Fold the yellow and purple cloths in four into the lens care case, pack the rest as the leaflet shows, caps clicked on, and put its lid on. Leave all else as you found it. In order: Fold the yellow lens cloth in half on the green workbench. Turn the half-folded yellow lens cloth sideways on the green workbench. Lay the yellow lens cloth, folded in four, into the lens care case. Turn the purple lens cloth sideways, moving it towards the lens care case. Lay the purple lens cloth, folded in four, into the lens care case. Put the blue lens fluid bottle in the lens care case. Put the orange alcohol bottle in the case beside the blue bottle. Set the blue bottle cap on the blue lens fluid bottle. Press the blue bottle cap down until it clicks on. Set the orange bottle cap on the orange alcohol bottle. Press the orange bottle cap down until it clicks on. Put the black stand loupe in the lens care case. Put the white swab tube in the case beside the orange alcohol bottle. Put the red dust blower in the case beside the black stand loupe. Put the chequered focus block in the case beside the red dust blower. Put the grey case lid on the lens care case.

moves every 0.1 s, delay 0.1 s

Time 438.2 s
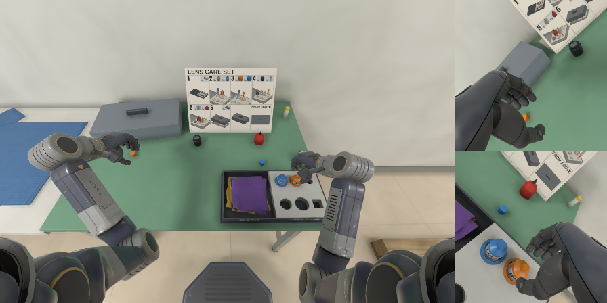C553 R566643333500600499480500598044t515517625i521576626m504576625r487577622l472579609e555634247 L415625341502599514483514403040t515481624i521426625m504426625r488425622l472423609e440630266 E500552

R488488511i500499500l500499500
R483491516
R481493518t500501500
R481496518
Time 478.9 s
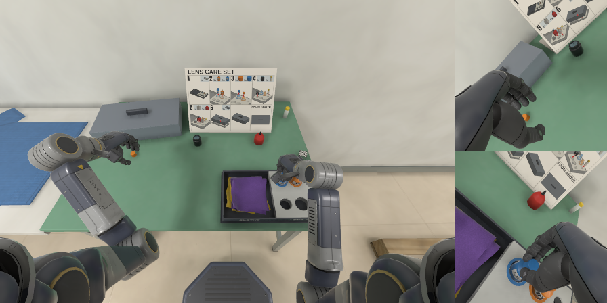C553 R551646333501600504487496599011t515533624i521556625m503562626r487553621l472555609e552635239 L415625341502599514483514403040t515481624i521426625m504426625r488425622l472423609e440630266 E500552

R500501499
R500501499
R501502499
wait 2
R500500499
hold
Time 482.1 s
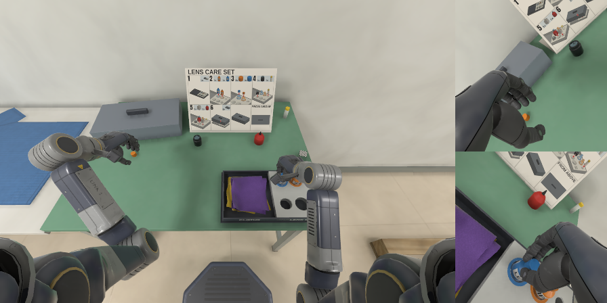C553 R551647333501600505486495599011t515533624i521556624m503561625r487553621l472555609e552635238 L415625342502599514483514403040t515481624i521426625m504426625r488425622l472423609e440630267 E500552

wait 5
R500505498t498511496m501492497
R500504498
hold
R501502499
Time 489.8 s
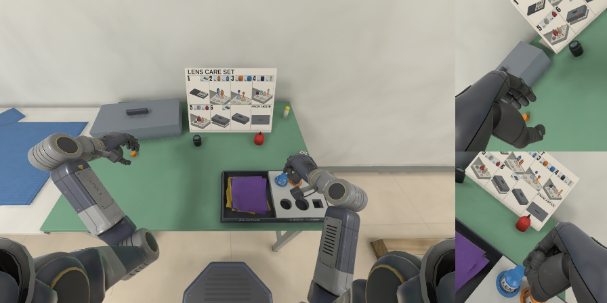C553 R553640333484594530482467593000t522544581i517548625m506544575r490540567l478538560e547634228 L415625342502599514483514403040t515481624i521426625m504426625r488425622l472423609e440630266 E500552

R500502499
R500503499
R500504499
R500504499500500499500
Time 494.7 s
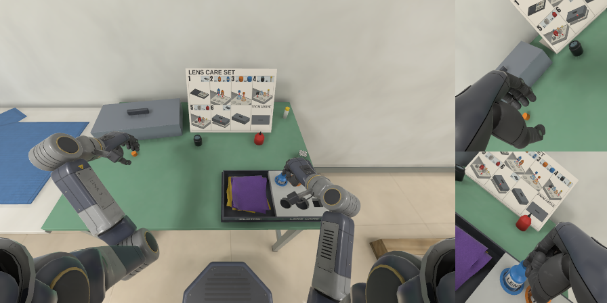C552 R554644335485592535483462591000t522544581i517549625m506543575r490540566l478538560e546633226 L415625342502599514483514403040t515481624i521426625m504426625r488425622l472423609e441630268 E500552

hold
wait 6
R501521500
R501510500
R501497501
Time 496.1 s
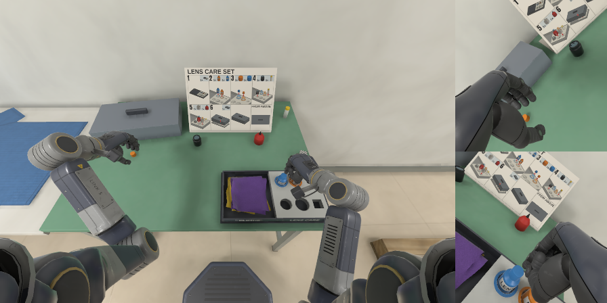C553 R555637333485594530482467593000t522544581i518544623m506543575r490540566l478538560e547634229 L415625342502599514483514402040t515481624i521426625m504426625r488425622l472423609e440630266 E500552

R541490499i500501501
R543495500
R541498499i500500501
R540499498i499502501
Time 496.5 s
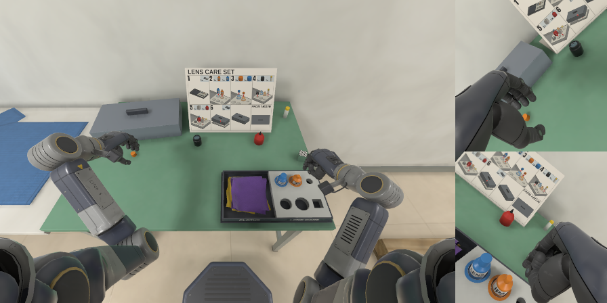C553 R571632333485594530482467593000t522544581i518546624m506543575r490540566l478538560e551635241 L415625342502599514483514403040t515481624i521426625m504426625r488425622l472423609e440630266 E500552

R540498498
R540498498
R541499498
R541500498
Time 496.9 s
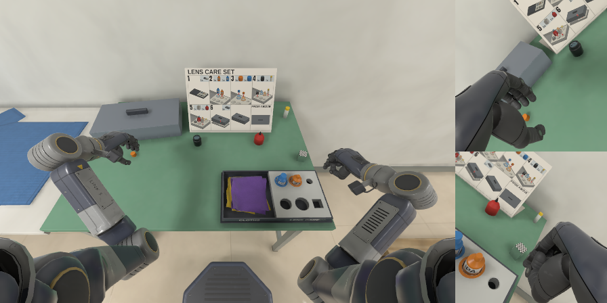C553 R589631332485594530482467593000t522544581i517548625m506543575r490540566l478538560e557634250 L415625341502599514483514403040t515481624i521426625m504426625r488425622l472423609e440630266 E500552

R540500498500500500500
R539499498
R535499497
R528500497
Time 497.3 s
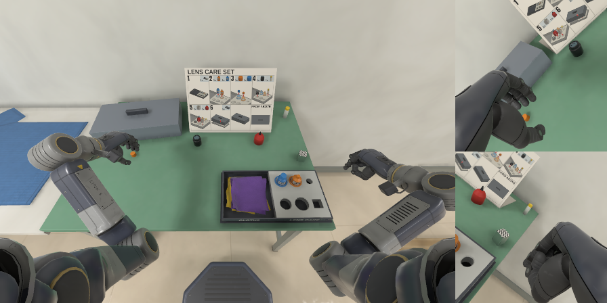C553 R607631332484594531482467593000t522544581i517548625m506543575r490540566l478538560e567631259 L415625341502599514483514403040t515481624i521426625m504426625r488425622l472423609e440630266 E500552

R520500498
R511499499
hold
hold
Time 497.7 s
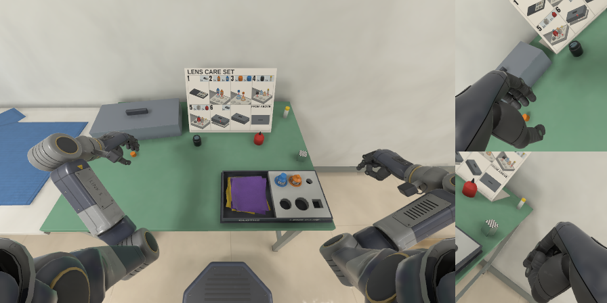C553 R616631331484594530482467593000t522544581i517548625m506543575r490540566l478538560e573628263 L414625341502599514483514403040t515481624i521426625m504426625r488425622l472423609e440630266 E500552

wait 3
R499499499
hold
hold
R499500499
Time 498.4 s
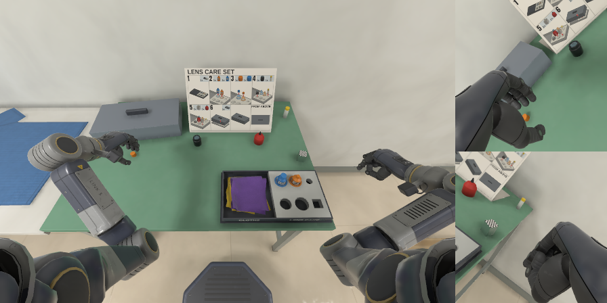C553 R616631331485594530482467593000t522544581i517548625m506543575r490540566l478538560e573628263 L415625341502599514483514403040t515481624i521426625m504426625r488425622l472423609e440630266 E500552

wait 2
L500499500501501500500
L501498503503502501500
L502496506505504502500
L504495510507506502500
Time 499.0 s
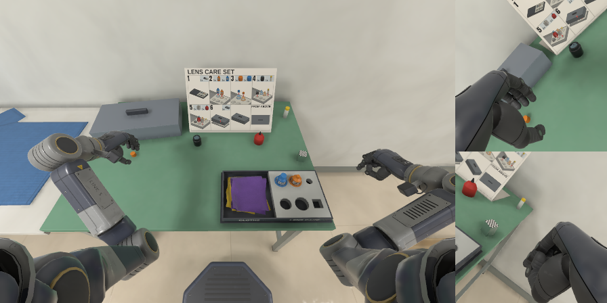C553 R616631331485594530482467593000t522544581i517548625m506543575r490540566l478538560e572628262 L415624342502599516481516403040t515481624i521426625m504426625r488425622l472423609e440630266 E500552

L506492514510508503500
L507489516514510504500
L508486519517510505500
L509483521519510505500e499501495
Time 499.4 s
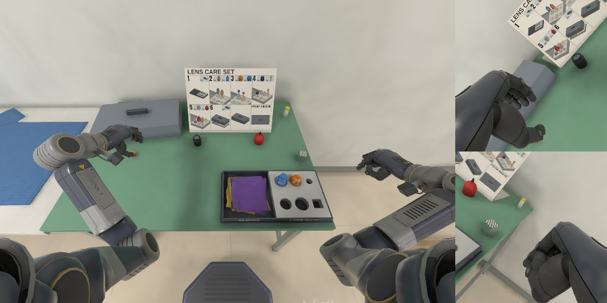C553 R616631331485594530482467593000t522544581i517548625m506543575r490540566l478538560e572628262 L418620350500594534466532411040t515481624i521426625m504426625r488425622l472423609e440630265 E500552

L510480522521510505500e498501495
L508476522523509505500e499502495
L507472522526507505500e500502496
L505469521527504505500e500502495
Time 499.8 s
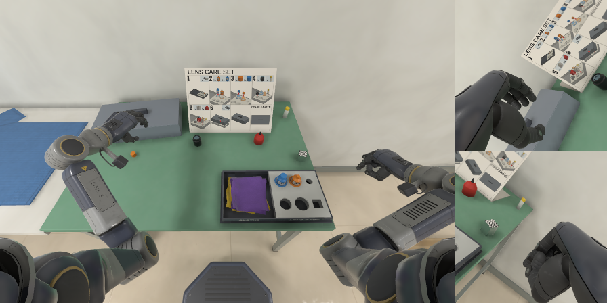C553 R616631331485594530482467593000t522544581i517548625m506543575r490540566l478538560e572628262 L422611360499581559453552428040t515481624i521426625m504426625r488425622l472423609e439631264 E500552

L501467519528501504500e500502494
L494466516528497503500e501502494
L487467512527492502500e501502494
L479470509525487500500e501502493
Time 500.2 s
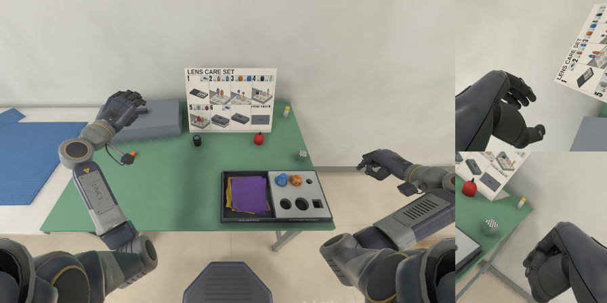C553 R616631331485594530482467593000t522544581i517548625m506543575r490540566l478538560e572628262 L421594371494545589448575459040t515481624i521426625m504426625r488425622l472423609e440632261 E500552

L471476507522483498500e500502493
L462486504518479497500e500502494
L455498500512476495500e501502494
L451510497505473493500e501501494
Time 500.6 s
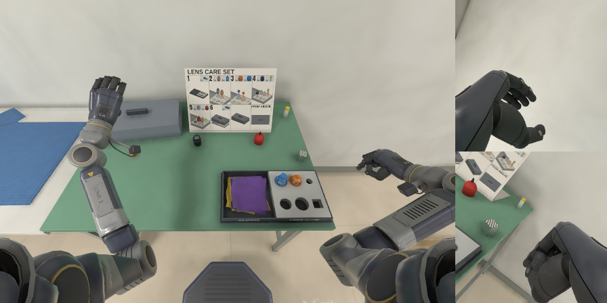C553 R616631331485594530482467593000t522544581i517548625m506543575r490540566l478538560e572628262 L409584375473519594458586471040t515481624i521426625m504426625r488425622l472423609e440632259 E500552

L449520493499472491500e501501494
L449520486496473488500e500501496
L451513478496474486500e498501498
L455509471496476484500e497501499
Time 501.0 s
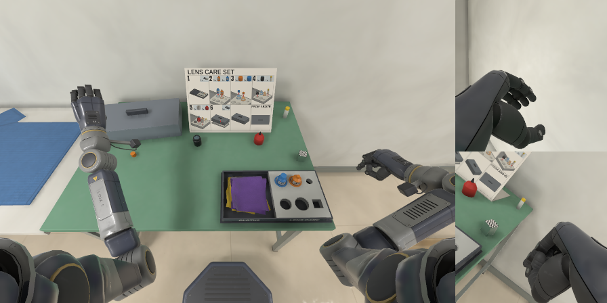C553 R616632331485594530482467593000t522544581i517548625m506543575r490540566l478538560e572628262 L385592371441525577485590459040t515481624i521426625m504426625r488425622l472423609e440633256 E500552

L458518469493477481500
L464524468491479481500
L471529469489482480500
L478534475486486480500
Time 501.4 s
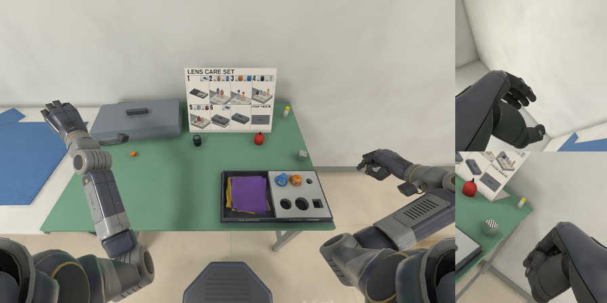C553 R616631331485594530482467593000t522544581i517548625m506543575r490540566l478538560e572628263 L367600358428549550524584452040t515481624i521426625m504426625r488425622l472423609e439633256 E500552

L487538487483492479500
L497539500480499479500
L508535508479506480500
L517529512481511481500
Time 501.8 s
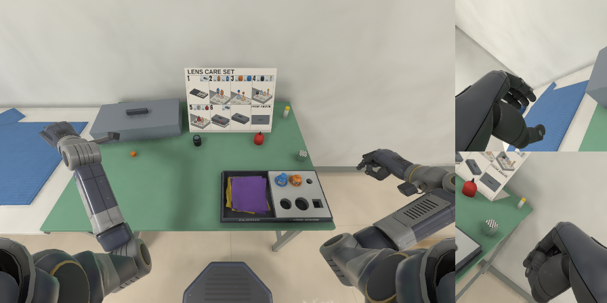C553 R616631331485594530482467593000t522544581i517548625m506543575r490540566l478538560e572628263 L361618351444579525553558438040t515481624i521426625m504426625r488425622l472423609e435631262 E500552

L523523513483515482500e491489523
L527516512485518484500e493489522
L530510511488519485500e493489520
L529505509490520487500e493489518
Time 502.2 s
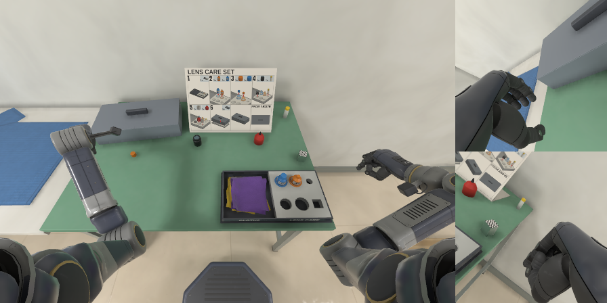C553 R616631331485594530482467593000t522544581i517548625m506543575r490540566l478538560e573628262 L372630356471595510548523415040t515481624i521426625m504426625r488425622l472423609e431627271 E500552

L528501507492520489500e494490516
L527498505494519491500e495491514
L524496504496517492500
L520495503497515493500
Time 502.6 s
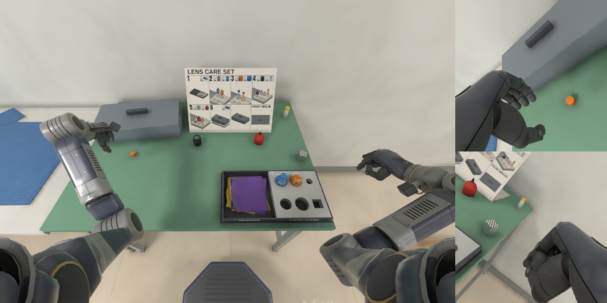C553 R616631331485594530482467593000t522544581i517548625m506543575r490540566l478538560e573628262 L386631360490599503522505403040t515481624i521426625m504426625r488425622l472423609e429622278 E500552

L516495502498512494500
L513495501499510496500
L509496500500507498500
L504497499500503499500
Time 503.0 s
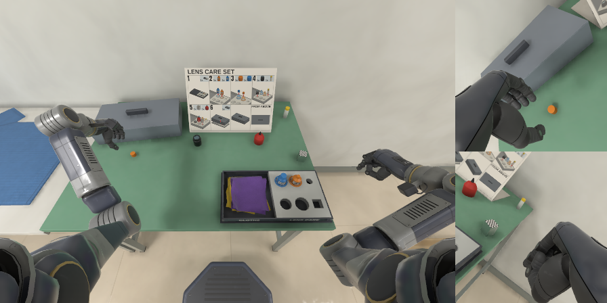C553 R616631331485594530482467593000t522544581i517548625m506543575r490540566l478538560e573628262 L395629361499600500501500400040t515481624i521426625m504426625r488425622l472423609e427620281 E500552

L501499499500501499500
hold
hold
hold
